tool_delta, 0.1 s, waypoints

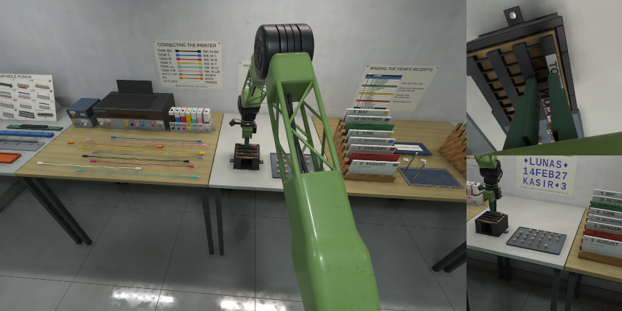R 70 711 922, 0 100 0, 8 0 100, 13. Base. Camera 794, 0 64 77, 100 0 0

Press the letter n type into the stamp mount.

R500500499500500500487 B500499500
